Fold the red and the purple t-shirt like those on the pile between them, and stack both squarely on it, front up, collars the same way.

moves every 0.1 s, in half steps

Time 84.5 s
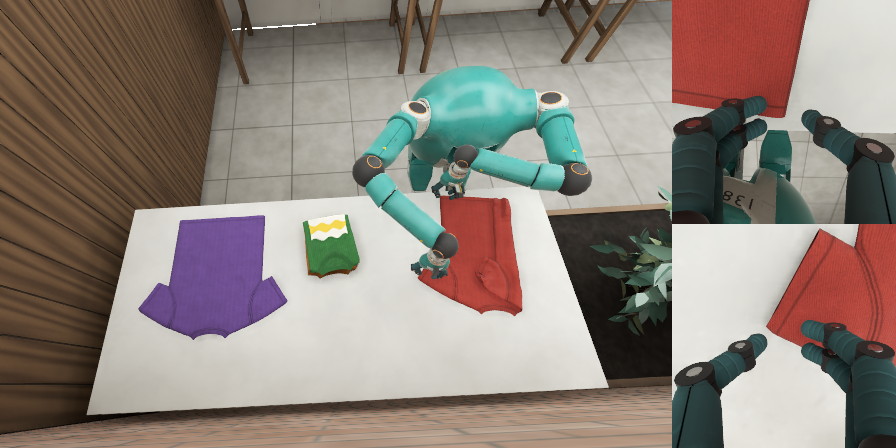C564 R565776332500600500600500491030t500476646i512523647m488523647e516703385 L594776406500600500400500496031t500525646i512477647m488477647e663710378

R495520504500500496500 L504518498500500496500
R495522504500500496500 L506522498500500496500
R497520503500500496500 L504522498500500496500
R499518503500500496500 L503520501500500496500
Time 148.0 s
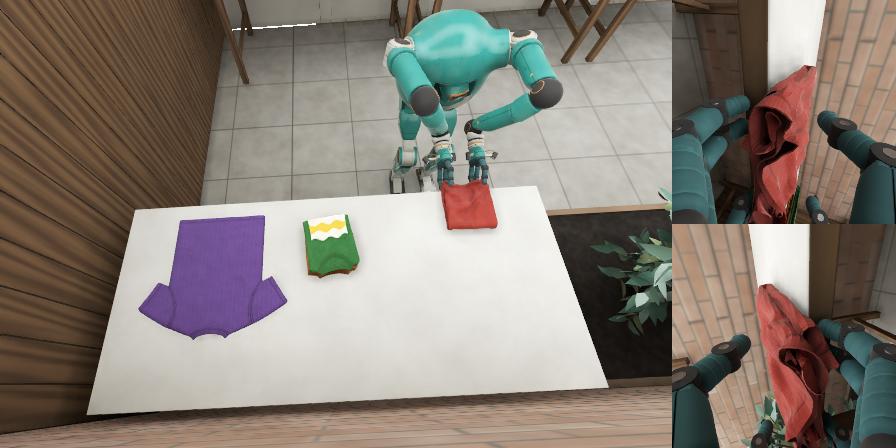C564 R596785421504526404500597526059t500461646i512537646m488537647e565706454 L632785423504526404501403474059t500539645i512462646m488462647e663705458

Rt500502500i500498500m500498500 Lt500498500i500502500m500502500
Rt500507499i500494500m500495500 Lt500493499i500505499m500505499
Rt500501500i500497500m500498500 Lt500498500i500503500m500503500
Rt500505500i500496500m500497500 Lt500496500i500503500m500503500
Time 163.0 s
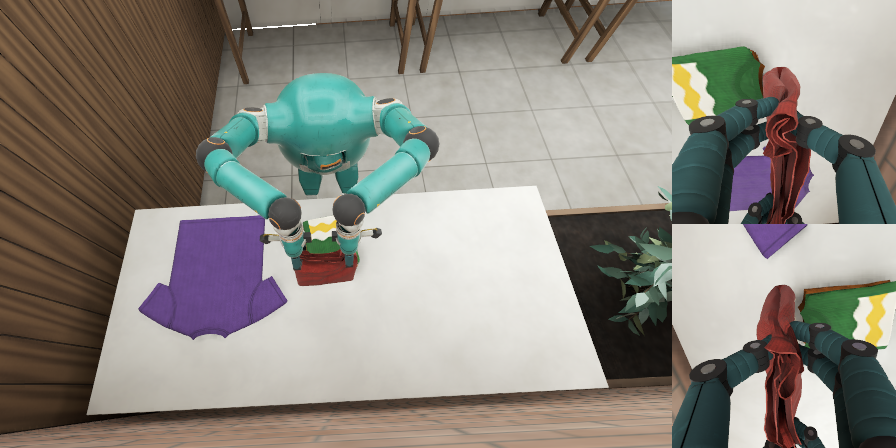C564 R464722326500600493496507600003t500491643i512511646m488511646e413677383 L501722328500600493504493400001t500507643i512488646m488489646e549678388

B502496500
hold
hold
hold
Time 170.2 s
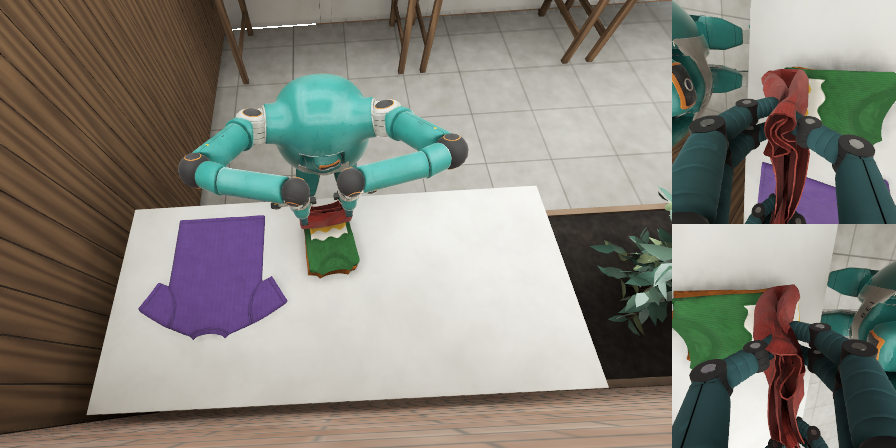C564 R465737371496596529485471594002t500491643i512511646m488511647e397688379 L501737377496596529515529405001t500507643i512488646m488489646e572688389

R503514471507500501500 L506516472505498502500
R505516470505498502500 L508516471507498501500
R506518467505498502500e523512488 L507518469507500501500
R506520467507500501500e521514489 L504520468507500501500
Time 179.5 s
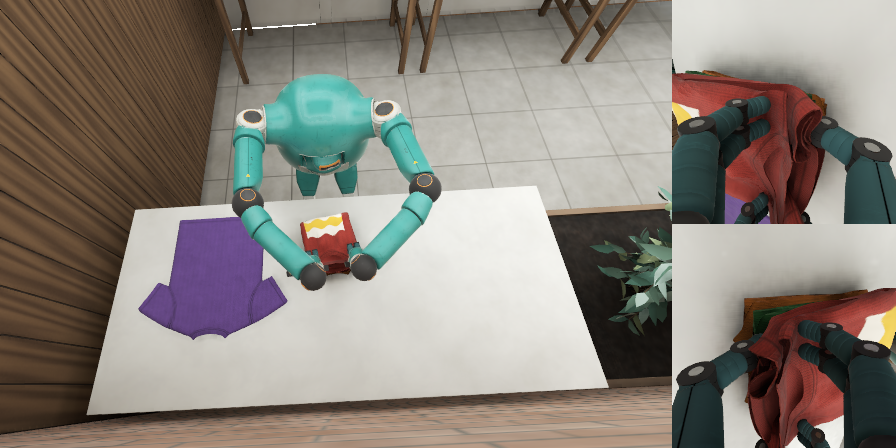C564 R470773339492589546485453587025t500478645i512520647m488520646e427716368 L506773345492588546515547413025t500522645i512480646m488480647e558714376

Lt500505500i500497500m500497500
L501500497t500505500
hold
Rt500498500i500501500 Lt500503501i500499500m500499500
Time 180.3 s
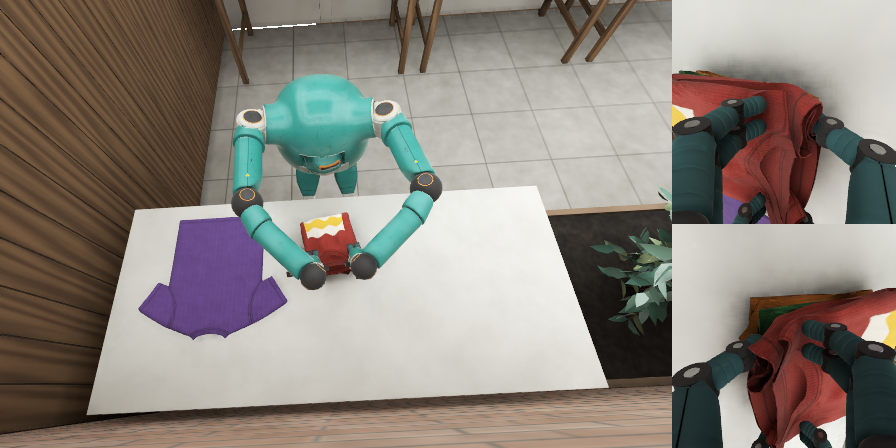C564 R471773337492590543485456589032t500474646i512524647m488524646e426715368 L507773344493590543515543411034t500527646i512477647m488476647e558713376

R503500486493500499500t500499500 L502500484493500499500
R505500485493500499500i500501500m500501500 L504500483493500499500i500499500m500499500
R504500483493500499500 L504498483493500499500
R503500481493500499500 L503498481493500499500i500499500
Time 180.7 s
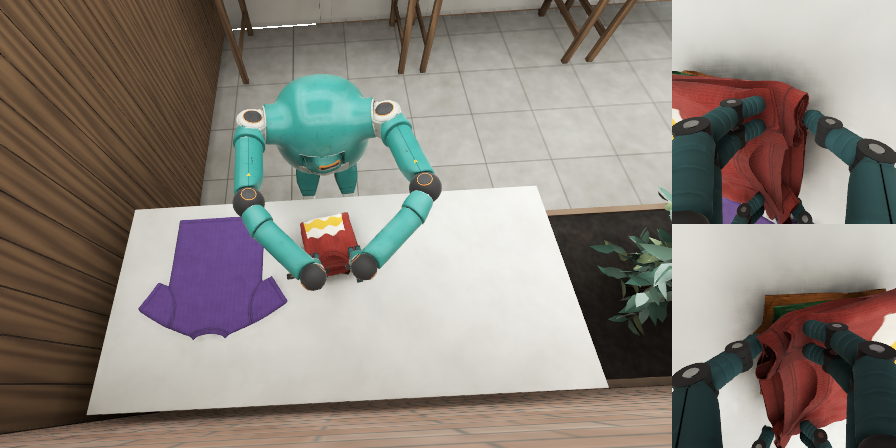C564 R471773334493592539484461591034t500474645i512525647m488524646e427715368 L507773340494592538516539409033t500526646i512476647m488476647e558713376

R502498484491500499500 L502498484493500499500
R503498486491500499500 L501500487491500499500
R501498487490500497500 L501498487491500499500
R504496488490500497500e491486504 L502494488488500498500
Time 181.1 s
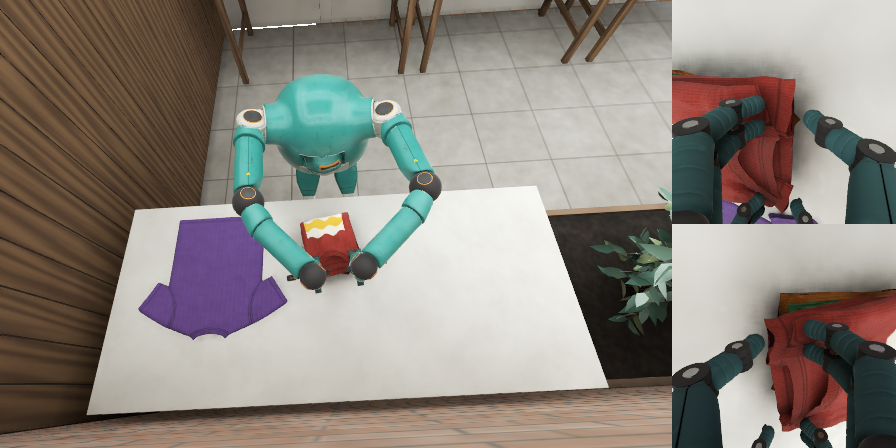C564 R472772330495595532484468593034t500474645i512525647m488525646e427714368 L508772336495595532516532407034t500526646i512475647m488475647e558712376

R502490488488500498500e488482503 L502490488488500498500
R502486488488500498500e486482503 L503486490488500498500
R501486493488500496500 L501486493488500498500e509482507
R500484496488500496500 L500484496487500499500e512478508
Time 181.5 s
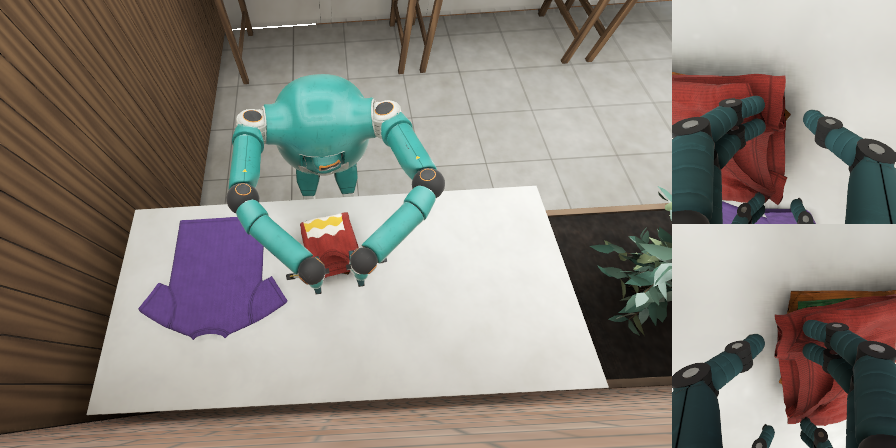C564 R472769328496597523483477596034t500474645i512525647m488525646e424710368 L508769334496597523516523404034t500526646i512475647m488475647e559709377

R500478496487500499500 L498478496487500499500e510474509
R500484500488500498500 L501484502490500497500
R500474500488500498500 L501474502488500498500
R498470501488500498500 L501470502488500498500
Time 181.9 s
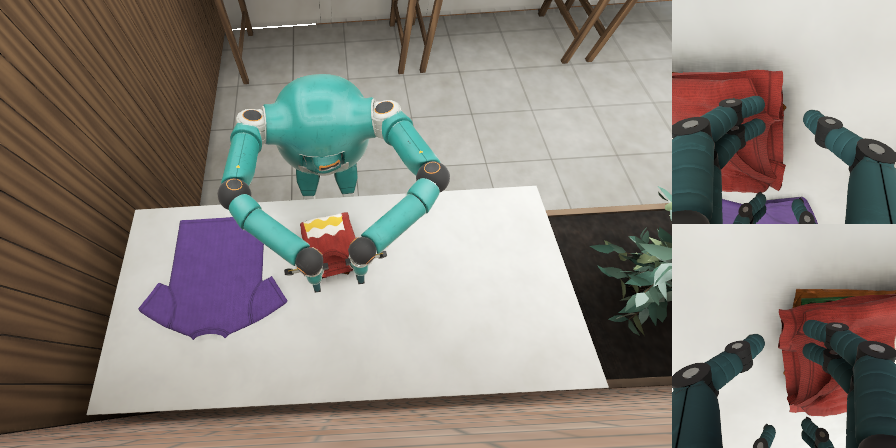C564 R472765328498599514483486597034t500474645i512525647m488525646e420705369 L508765334498599514517514402034t500526646i512475647m488475647e562704379

R500468504488500498500 L499468503488500498500
R499466503488500498500 L499466503488500498500
R501462502488500498500 L500464504488500498500
R500462504490500497500 L500462504490500497500
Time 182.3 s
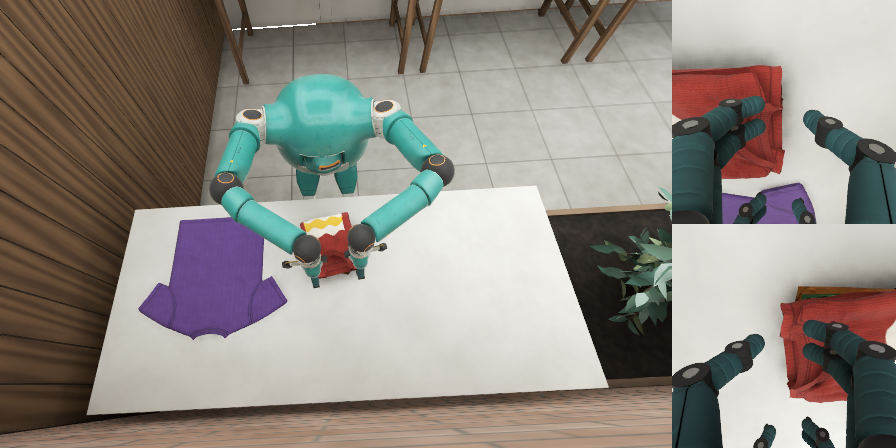C564 R472757328499600505483494598034t500474645i512525647m488525646e416700371 L508757335499600505517505402034t500526646i512475647m488475647e564700381

R500474504493500499500 L500474504
L501490502497500499500
hold
L499500498
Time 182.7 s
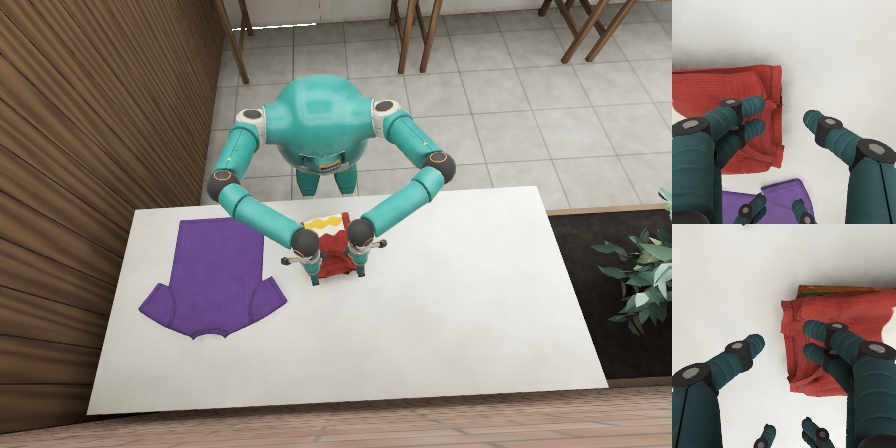C564 R472755328499600503483497598034t500474645i512525647m488525646e414698372 L508755335500600503517503401034t500526646i512475647m488475647e565698382

hold
B500499500
B500495500
B501491500
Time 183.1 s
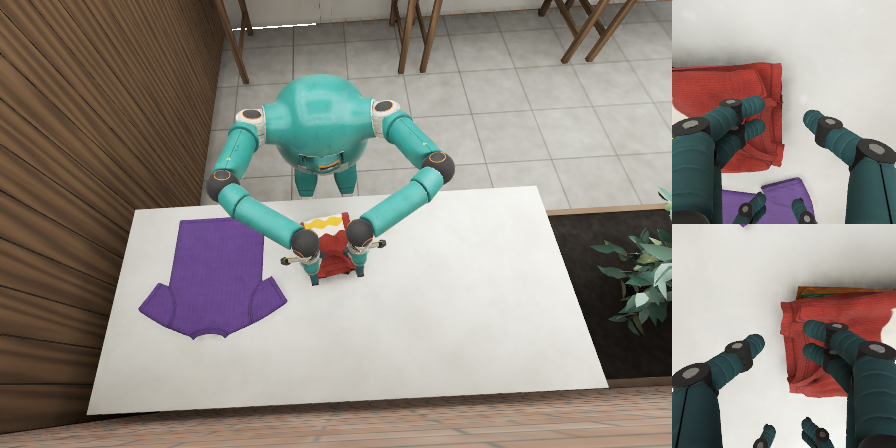C564 R471755329499600503483497598034t500474645i512525647m488525646e413698372 L507755335500600503517503401034t500526646i512475647m488475647e564698382

B501487500
B501484500
B501480500
B501476499
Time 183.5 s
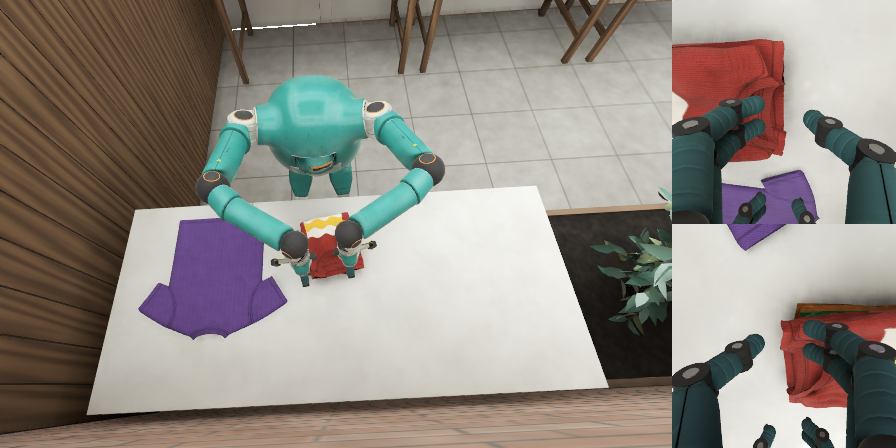C564 R465755328499600503483497598034t500474645i512525647m488525646e406698371 L501755334500600503517503401034t500526646i512475647m488475647e557698381

B502473499
B502471500
B502469500
B502467499
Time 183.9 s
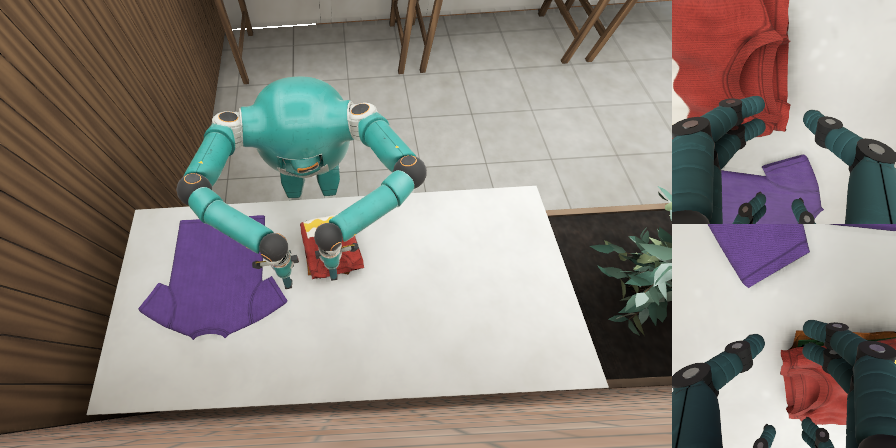C564 R452755326499600503483497598034t500474645i512525647m488525646e394698370 L488755332500600503517503401034t500526646i512475647m488475647e544698380

B502465499
B502463500
B503462500
B503461499
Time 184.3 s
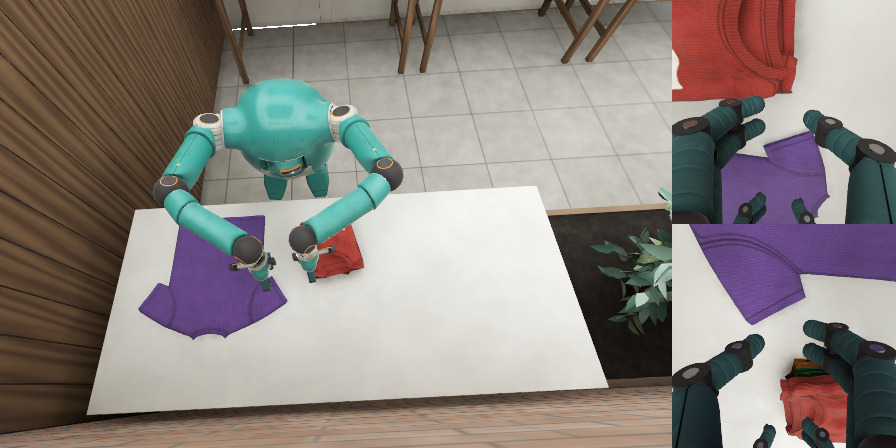C564 R433755325499600503483497599034t500474645i512525647m488525646e378698368 L469755331500600503517503401034t500526646i512475647m488475647e528698378

B502462499
B502463499
B502463500
B503464500
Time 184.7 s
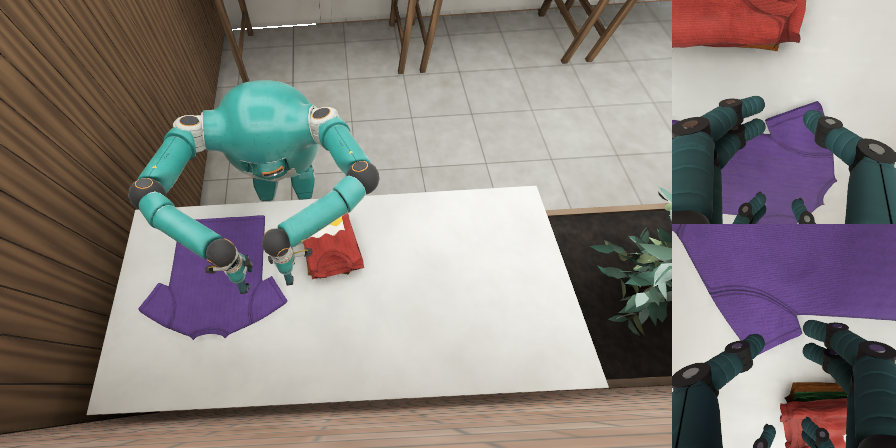C564 R417755323499600503483497599034t500474645i512525647m488525646e361698367 L453755329500600503516503401034t500526646i512475647m488475647e511698376

B503466499
B502468499
B501470500
B501473500
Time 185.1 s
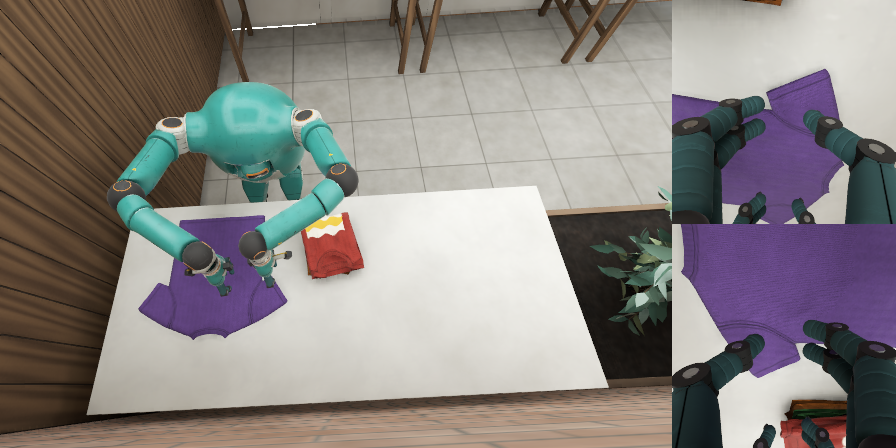C564 R404755322500600503483497599034t500474645i512525647m488525646e346698365 L440755328500600503516503401034t500526646i512475647m488475647e497698374

B502476500
B502479499
B501482499
B501486500
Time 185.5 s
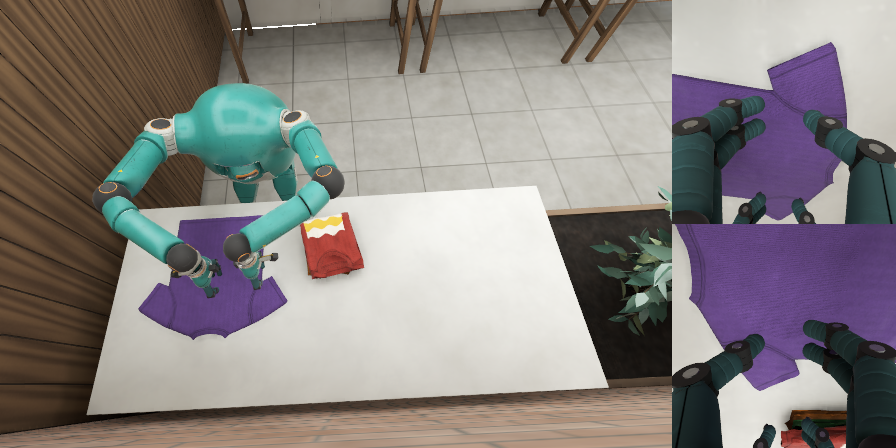C564 R393755320500600503484497599034t500474645i512525647m488525646e337698364 L429755326500600503516503401034t500526646i512475647m488475647e487698373

B501490500
B500494500
hold
hold
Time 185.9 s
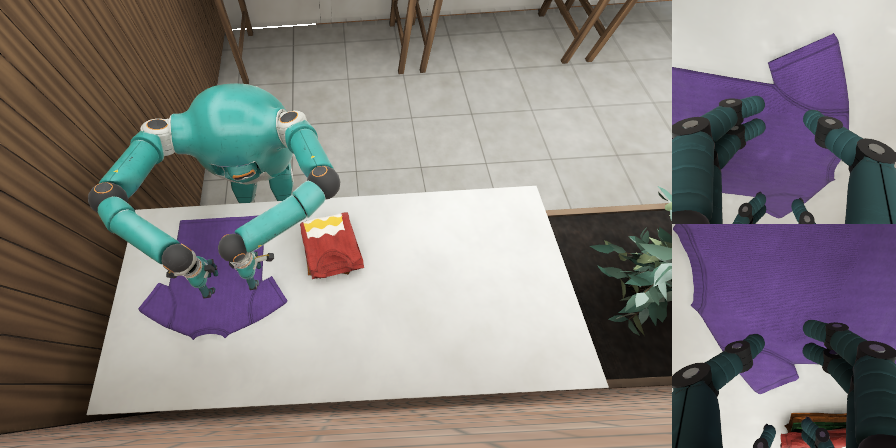C564 R391755320500600503484497599034t500474645i512525647m488525646e334698364 L427755326500600503516503401034t500526646i512475647m488475647e484698373

hold
hold
hold
hold
hold
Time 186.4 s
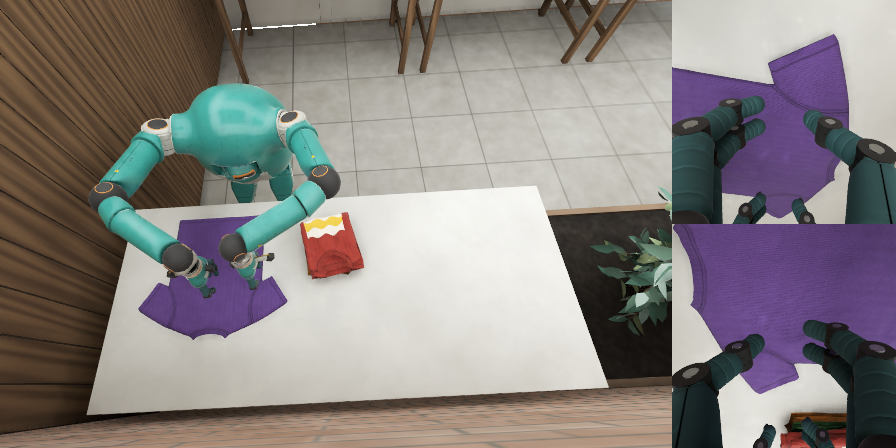C564 R392755320499600503484497599034t500474645i512525647m488525646e334698364 L428755326500600503516503401034t500526646i512475647m488475647e485698373

R480502499500510500500 L483502511500510500500
R460506497498518501500t500501500i500499500 L465506521498518501500t500499500i500501500
R450508494498522501500 L454508525498522501500
R453506495497522499500 L455508527498522501500t500499500m500501500
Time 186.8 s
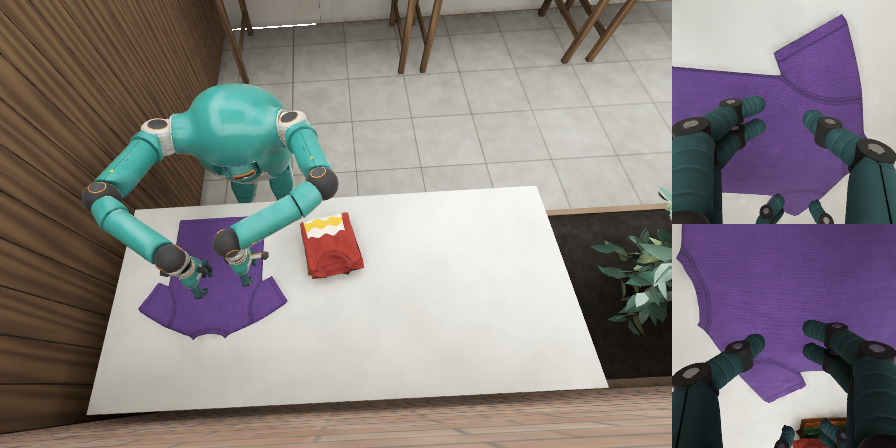C564 R385756320499600503495497600033t500474645i512524647m488525646e328698365 L421756330500600502505502400033t500526646i512476647m488475647e482698372

R455506495497522499500m500499500 L457508528498522501500
R455506495500522500500i500499500m500499500e465496510 L459506525500522500500
R455508496500522500500e466494512 L457506526500522500500
R457508496498522501500 L456508529498522501500
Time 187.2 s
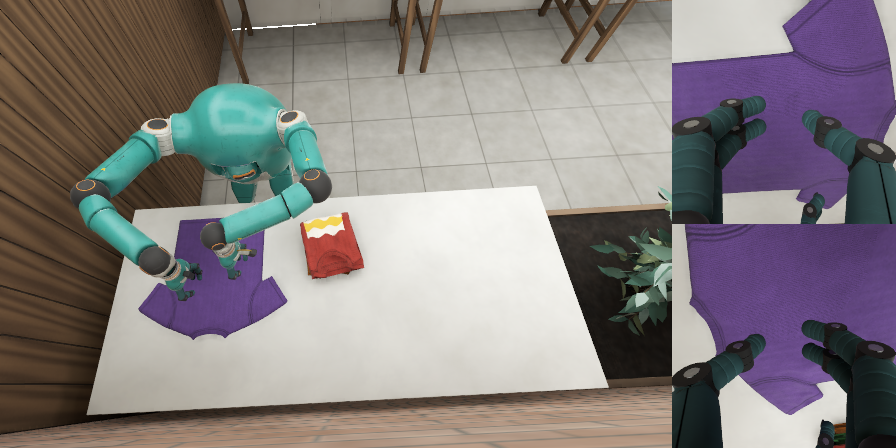C564 R376757319500600502509498600032t500475645i512524647m488524646e319697367 L413757335500600502490502400032t500525646i512476647m488476647e478699371

R457508494498522501500 L456508529498522501500e474494495
R457508494498522501500 L457508528498522501500t500499500m500501500
R459508495498522501500t500504499i500497499m500497499 L456508531498522501500i500501500
R459508495498524501500t500501500i500499500m500500501 L454510531498524501500
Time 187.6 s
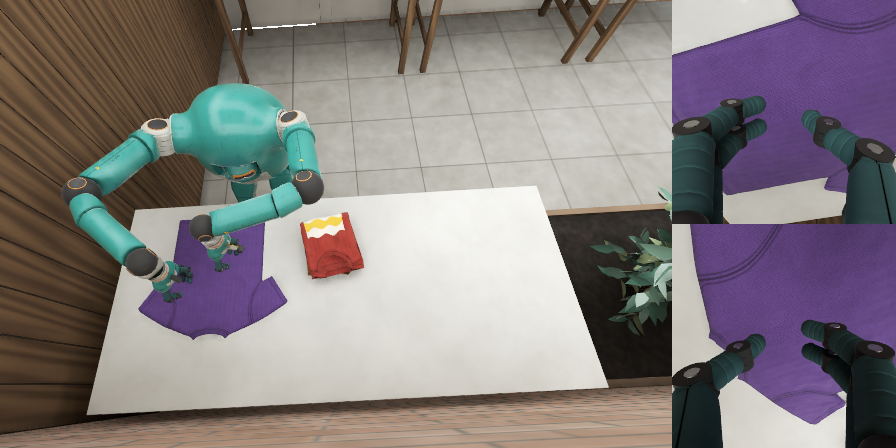C564 R366759318500600500528500596030t500475645i512523646m488523646e313698369 L402759342500600500472500404031t500524646i512476647m488477647e472698369

R459508495500526500500i500501500m500500501 L454510531500526500500
R461508494500528500500i500501500 L454510531500526500500
R460510492500528500500i500501500 L453508532500528500500
R462510492500528500500m500500499e482498509 L451508535500530500500
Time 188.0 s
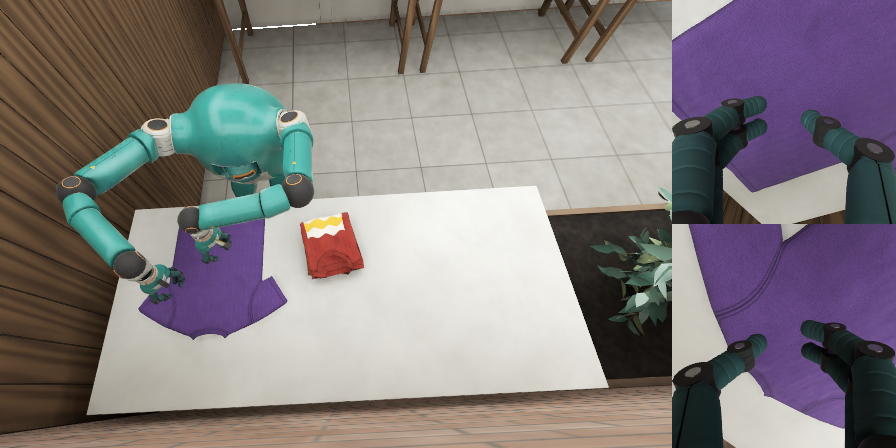C564 R357761317500600500547500588030t500476645i512523646m488523647e307699371 L392761349500600500453500412030t500524646i512477647m488477647e465700368

R462510492500528500500 L452510537500528500500
R464508491500528500500 L452510537500528500500e459496499
R462510492500530500500 L450510537500530500500e457498500
R464510491500530500500 L450510537500530500500
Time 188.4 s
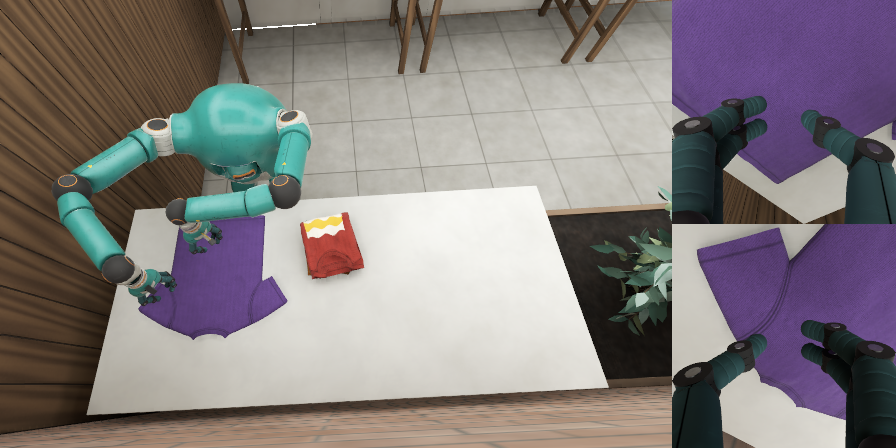C564 R350763315500600500563500578030t500476645i512523646m488523646e303699373 L383763356500600500437500423030t500524646i512477647m488477647e455700367

R465512493500528500500 L452512537500528500500
R467510492500528500500 L453510534498528501500
R467512494500530500500 L455510533500528500500
R468512496498528501500 L457512532500528500500
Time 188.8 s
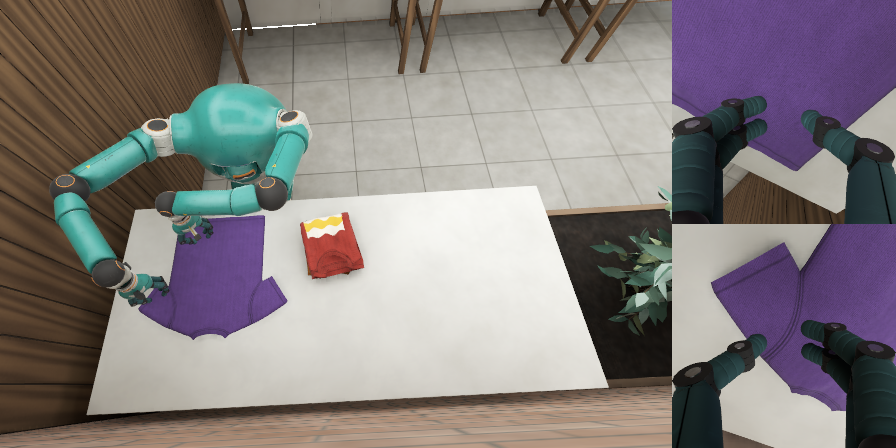C564 R341766313500600501580500559030t500476645i512523646m488523646e300701374 L371766364500600500420500440030t500524646i512477647m488477647e446702367

R470510495498524501500 L461512531500526500500
R473510496500520500500e491498506 L460512529500522500500
R473512496500520500500 L462510528500520500500
R471512497500520500500 L462512528500518500500
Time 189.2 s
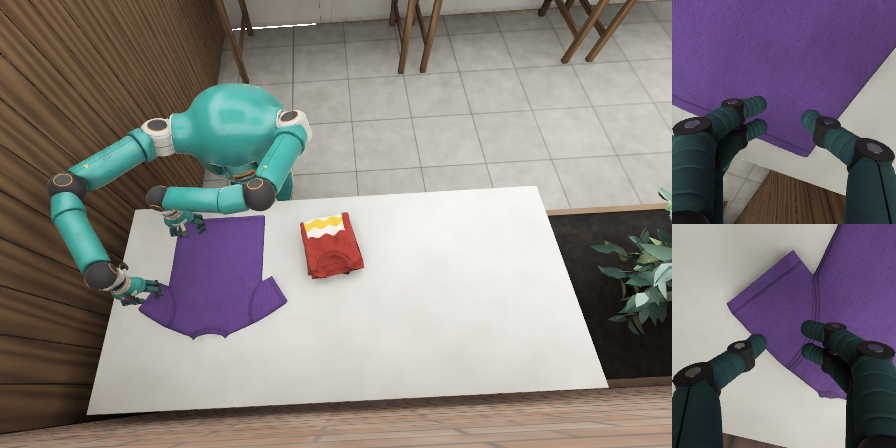C564 R335768312500600500589500545030t500476645i512523646m488523646e298701375 L362768371501600500410501456030t500524646i512477647m488477647e437704368

R471512497500520500500 L462512528499518503500e465502510
R474512495500520500500 L464512528499520503500
R475512497500520500500 L466512527500520500500
R475512497500518500500 L466512527500520500500
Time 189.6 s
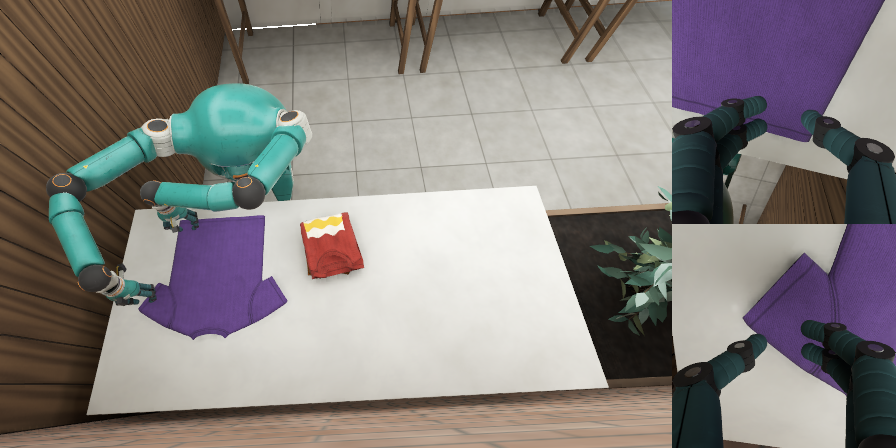C564 R329771312500600500595500531030t500476645i512523646m488523646e295702376 L354771377500600500405500469030t500524646i512477647m488477647e429705371

R475512497500518500500 L465512525500520500500
R478512498500520500500 L465512525500518500500
R478512498500520500500 L467514526500518500500
R478514498500520500500 L469512524500520500500
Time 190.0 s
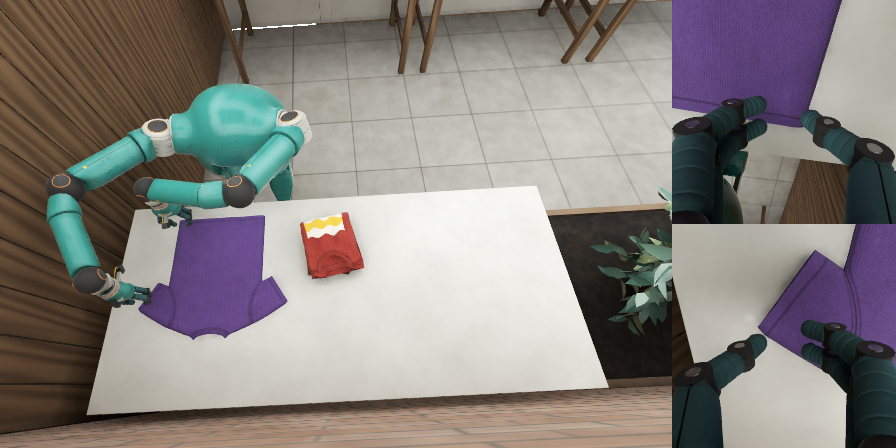C564 R324774311500600500599500516030t500476645i512523646m488523646e294704377 L347774382500600500401500483030t500524646i512477647m488477647e421708374

R478514498498520501500 L470512523500520500500
R480512499498518501500e496498502 L474512521498518501500
R489508500500510500500 L484508513
L495504504501504502500
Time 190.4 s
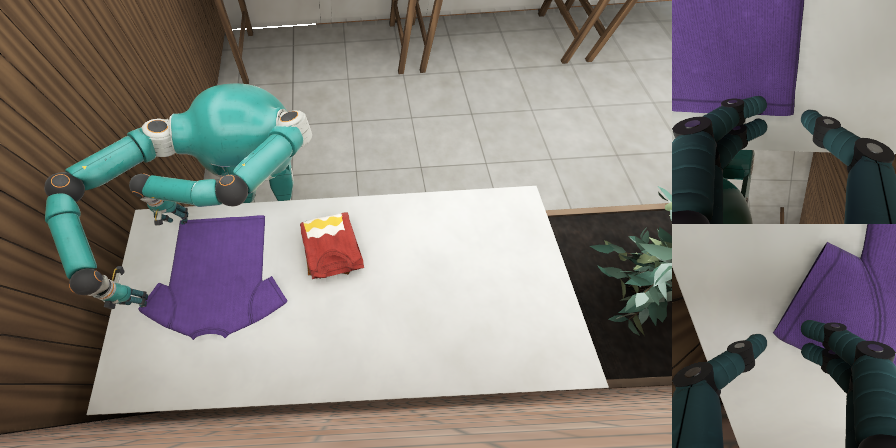C564 R320776311500600500600500504030t500476645i512523646m488523646e292704378 L341776387500600500400500495030t500524646i512477647m488477647e415710376

hold
L500500500500500500500
L500502500
R500510496499500498500 L499510498499500498500
